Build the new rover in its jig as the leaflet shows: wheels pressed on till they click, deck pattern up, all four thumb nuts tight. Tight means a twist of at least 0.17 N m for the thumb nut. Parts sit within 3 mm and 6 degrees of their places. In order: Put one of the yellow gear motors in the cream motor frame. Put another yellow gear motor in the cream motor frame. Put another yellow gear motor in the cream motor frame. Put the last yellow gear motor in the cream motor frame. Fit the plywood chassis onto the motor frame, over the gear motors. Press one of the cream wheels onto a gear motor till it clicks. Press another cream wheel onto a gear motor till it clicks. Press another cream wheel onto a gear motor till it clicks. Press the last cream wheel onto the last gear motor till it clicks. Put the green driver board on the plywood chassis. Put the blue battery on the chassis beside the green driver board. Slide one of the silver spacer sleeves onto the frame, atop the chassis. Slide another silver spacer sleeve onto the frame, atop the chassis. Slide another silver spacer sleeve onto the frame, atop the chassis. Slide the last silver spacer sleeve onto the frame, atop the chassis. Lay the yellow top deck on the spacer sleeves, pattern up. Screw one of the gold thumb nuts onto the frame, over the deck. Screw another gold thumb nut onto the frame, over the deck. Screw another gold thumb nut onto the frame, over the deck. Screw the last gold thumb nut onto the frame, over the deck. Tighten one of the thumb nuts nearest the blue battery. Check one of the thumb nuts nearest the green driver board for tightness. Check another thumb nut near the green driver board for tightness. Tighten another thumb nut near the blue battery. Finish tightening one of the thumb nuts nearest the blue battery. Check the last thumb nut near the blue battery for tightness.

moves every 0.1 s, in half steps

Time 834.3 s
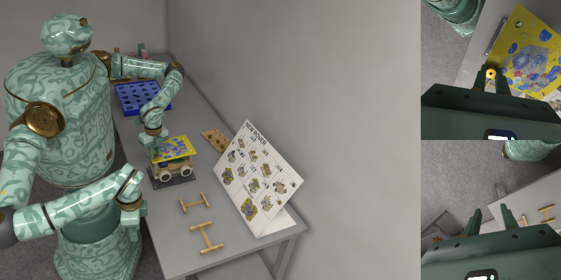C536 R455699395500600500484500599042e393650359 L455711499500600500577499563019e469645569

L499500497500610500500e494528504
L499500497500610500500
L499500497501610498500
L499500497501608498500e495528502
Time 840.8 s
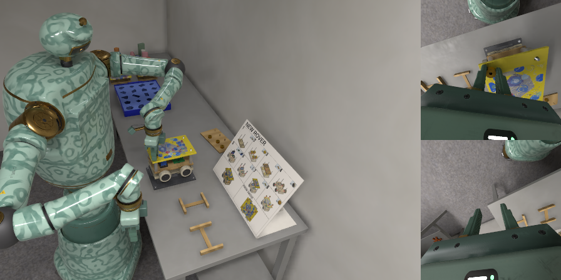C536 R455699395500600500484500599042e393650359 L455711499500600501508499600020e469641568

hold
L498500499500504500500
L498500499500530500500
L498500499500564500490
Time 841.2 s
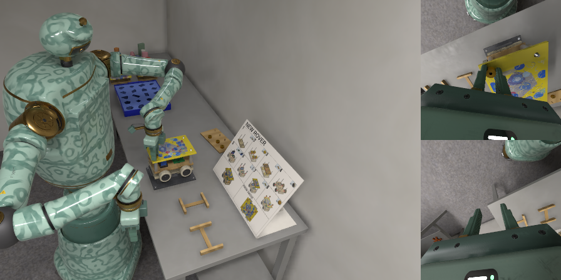C536 R455699395500600500484500599042e393650359 L455711499500600500523500597020e469641568

L498500499500590500500
L498500499500604500500e496526505
L498500499500610500500
L498500499501610498500
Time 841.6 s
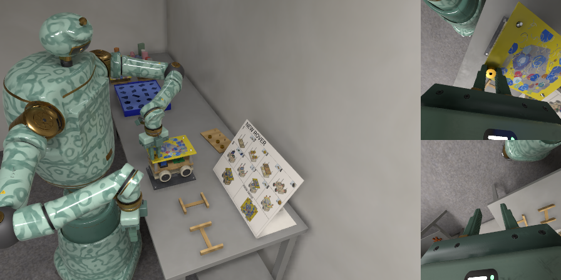C536 R455699395500600500484500599042e393650359 L455712499500600500577500564019e469646569

L499500497501612498500e496528500
L499500497501612498500
L499500497500612500500
L499500497500612500500
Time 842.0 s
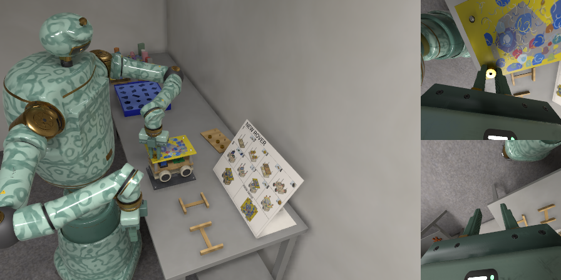C536 R455699395500600500484500599042e393650359 L455712499500600500598500478019e468651570

L498500499500612500500e493528501
L496500498501610498500
L496500498501612498500
L496500498500612500500e491530500
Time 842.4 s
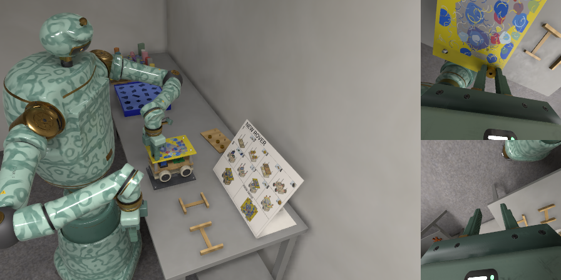C536 R455699395500600500484500599042e393650359 L455712499500600501552500414019e466656570

L496500498500612500500
L496500498500610500500
L496500498500610500500e489528499
L496500498500612500500
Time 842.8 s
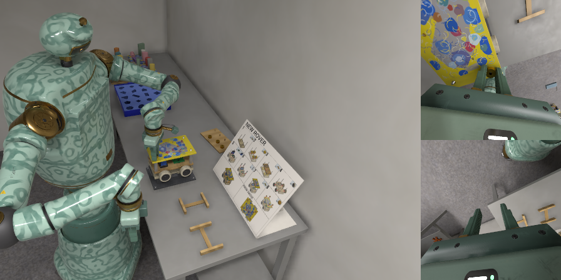C536 R455699395500600500484500599042e393650359 L455712499500600500474500403019e464662570

L498500499500612500500
L497500501500612500500e488530497
L497500501500610500500
L497500501501610498500
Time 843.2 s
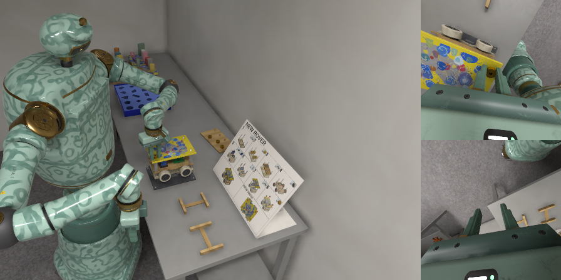C536 R455699395500600500484500599042e393650359 L455712499500600500412500453019e462667570

L498500499501610498500e485530493
L500500500501610498500
L500500500500610500500
L500500500500608500500e483532494
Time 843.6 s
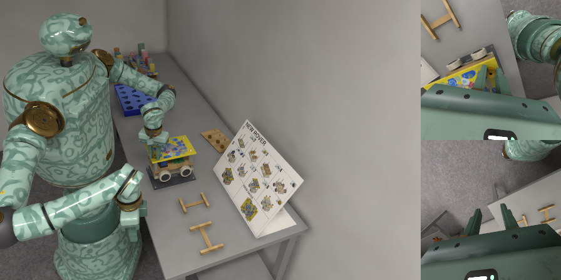C536 R455699395500600500484500599042e393650359 L455712499500600500405500532019e459673569

L500500500501602498500
L500500500501590498500
L500500500500560500500
hold
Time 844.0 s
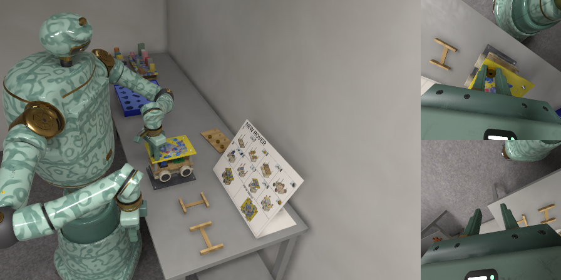C536 R455699395500600500484500599042e393650359 L455712499500600500435500576019e457678568

L500500500500504500500
hold
L500500500500500500511
hold
hold
